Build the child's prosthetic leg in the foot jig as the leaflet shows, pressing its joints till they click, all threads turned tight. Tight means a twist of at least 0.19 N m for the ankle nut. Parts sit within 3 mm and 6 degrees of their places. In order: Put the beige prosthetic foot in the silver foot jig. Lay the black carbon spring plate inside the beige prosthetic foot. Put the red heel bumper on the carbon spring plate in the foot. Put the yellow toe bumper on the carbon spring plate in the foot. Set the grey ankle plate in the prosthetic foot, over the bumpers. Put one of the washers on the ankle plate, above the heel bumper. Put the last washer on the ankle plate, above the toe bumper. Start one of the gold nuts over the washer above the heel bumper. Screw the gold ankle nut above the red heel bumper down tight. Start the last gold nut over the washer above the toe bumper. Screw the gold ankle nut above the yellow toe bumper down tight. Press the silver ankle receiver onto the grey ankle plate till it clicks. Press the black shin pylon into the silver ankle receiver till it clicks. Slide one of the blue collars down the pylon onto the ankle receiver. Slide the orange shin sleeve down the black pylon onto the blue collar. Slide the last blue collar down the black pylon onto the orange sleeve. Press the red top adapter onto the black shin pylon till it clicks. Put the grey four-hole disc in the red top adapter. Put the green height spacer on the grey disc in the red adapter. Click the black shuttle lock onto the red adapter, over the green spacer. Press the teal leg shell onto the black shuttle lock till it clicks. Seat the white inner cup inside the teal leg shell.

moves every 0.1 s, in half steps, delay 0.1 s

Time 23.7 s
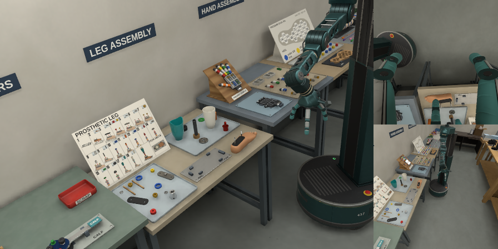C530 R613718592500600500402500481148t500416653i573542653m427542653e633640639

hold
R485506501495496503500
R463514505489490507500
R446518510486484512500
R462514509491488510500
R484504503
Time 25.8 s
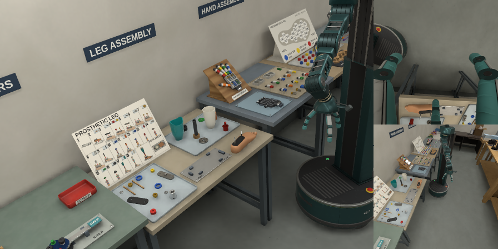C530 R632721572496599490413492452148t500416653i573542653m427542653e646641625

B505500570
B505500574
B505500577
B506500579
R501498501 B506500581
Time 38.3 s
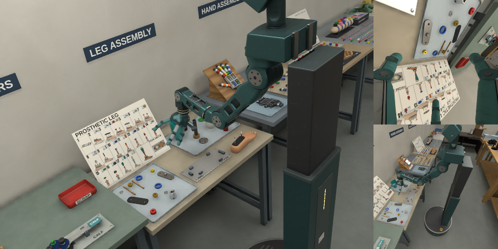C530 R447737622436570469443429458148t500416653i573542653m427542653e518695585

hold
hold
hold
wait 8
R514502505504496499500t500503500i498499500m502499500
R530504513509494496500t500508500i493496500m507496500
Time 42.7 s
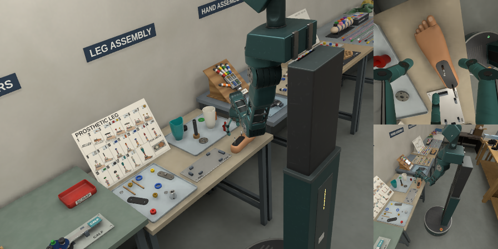C530 R540763662500600500495500400106t500439653i553531653m447531653e550708579

R500546500
R500546500
R500544500
R500542500
R500536500
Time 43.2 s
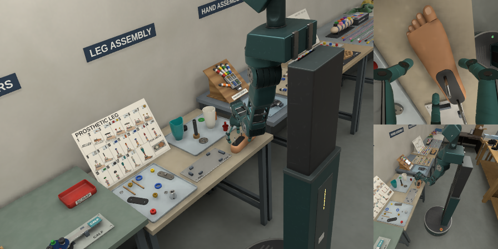C530 R540776662500600500495500400106t500439653i553531653m447531653e550708580

R500526500
R500512500
hold
hold
Rt500505500i498499500m502499500
Rt500510500i493496500m507496500
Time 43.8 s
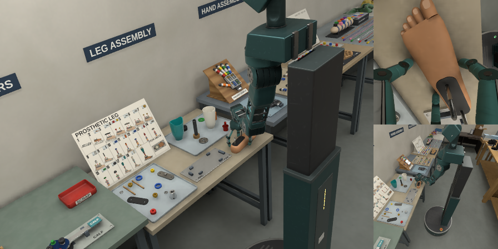C530 R540779662500600500495500400105t500440653i553531653m447531653e550707581

Rt500513500i490494500m510494500
Rt500508500i490494500m510494500
Ri502501499m510494498
Rt500506499i503502500m510494493
Rt500511492m510494489
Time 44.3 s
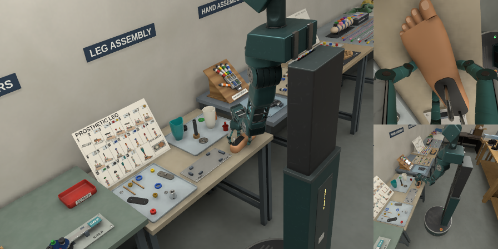C530 R540779662500600500495500400083t500452653i549528652m462522650e550707581

Rt500512489m505497493
Rt500509491m504497493
Rt500505494
Rt500504499i496498500m503498500
Rt500504502i488493500m507496500
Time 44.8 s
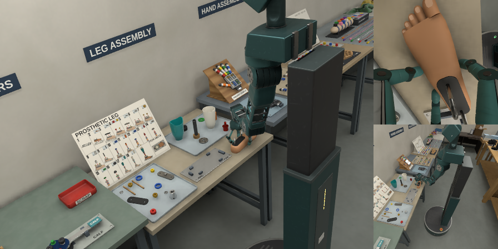C530 R540779662500600500495500400070t500464642i551530653m469518641e550707581

Rt500508501i481489498m512493497
Rt500509499i479488497m513493495
hold
Ri479488498
hold
Rm509495496
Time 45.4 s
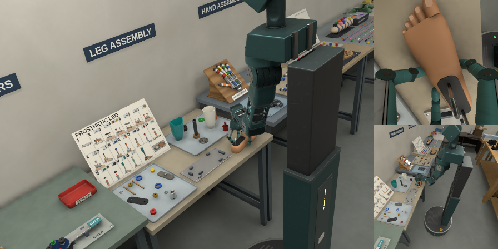C530 R540779662501600500495500400064t500469644i551529653m474515641e550707581

hold
R500498500
R499484498
R495468496
R476458485501502502500
R457458467500504500500
R435462451500506500500
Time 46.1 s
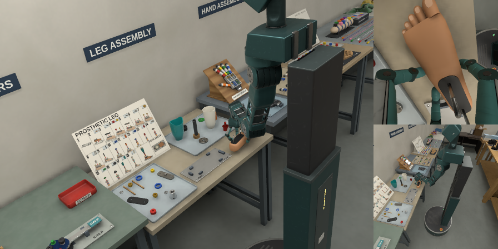C530 R535772658500600501493501400063t500469643i551530653m475515641e549709576

R421470442500508500500
R414478437500508500500
R413486435500506500500
R414494437497506500500
R414500437497508500500
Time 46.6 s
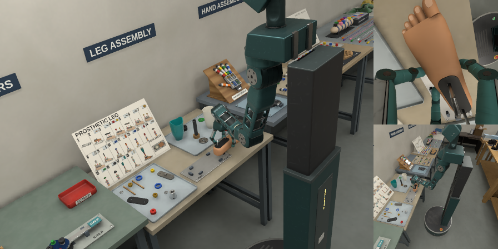C530 R512767641500600501486501401063t500469643i551530653m475515641e543712567

R413504435498508501500
R416508436500506500500
R420510441500506500500
R429512446498506501500
R450510460497504500500
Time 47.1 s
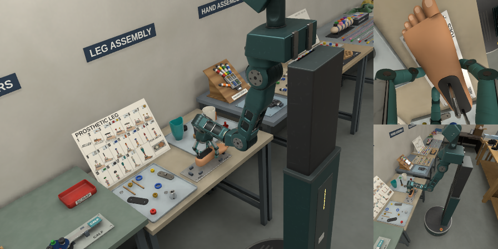C530 R490770625500600501480501402063t500469643i551530653m475515641e535711563

R469504479
R486500491498502501500
hold
hold
hold
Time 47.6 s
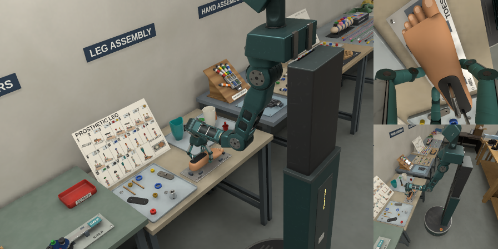C530 R486771622500600501478501402063t500469643i551530653m475515641e533711563

hold
R499504498499498498500
R499512498498498497500
R500514500
R500514500
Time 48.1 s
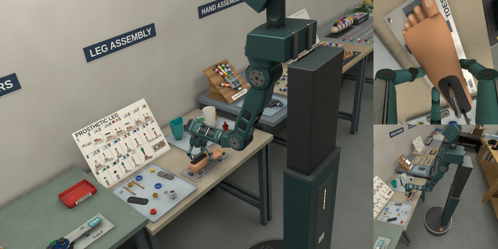C530 R485774622501600500479500402063t500469643i551530653m475515641e532710563

R500514500
R500514500
R500512500
R502514499m507496497
Rt500498502i483490499m501499502
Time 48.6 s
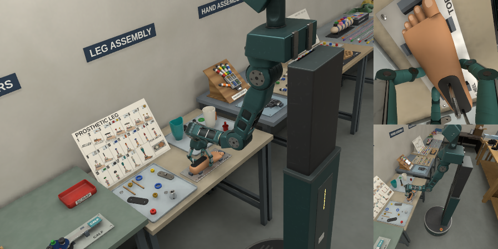C530 R485778622501600500479500402062t500469643i552530653m475514640e532710564

Rt500484507i491495499m487507509
Rt500476509i497498500m477513512
Rt500476507i498499500m476514509
Rt500483503m483510504
Rt500495500m494503500
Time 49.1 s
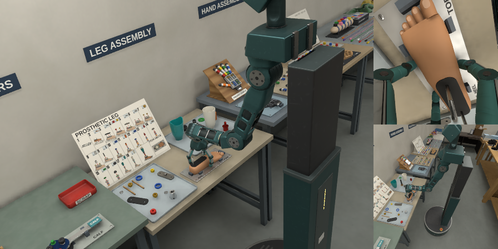C530 R485778622501600500479500402098t500442653i550529652m451528653e532710564

Rt500501500
Rm501499500
Rt500502500
Ri498499500
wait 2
R500484500
R498462501m501499500
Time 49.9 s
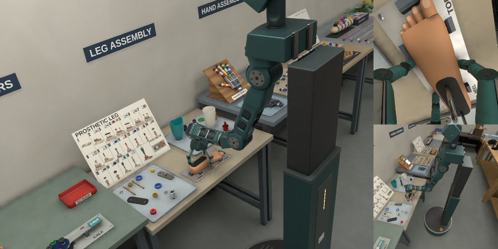C530 R486777622501600500479500402097t500443653i550529653m450529653e532710563

R498434501
R498412501t500501500i499500500m502499500
R499408498t500507500m506496500
R499418498t500511500i501500500m510494500
R498440501t500511499m510494498
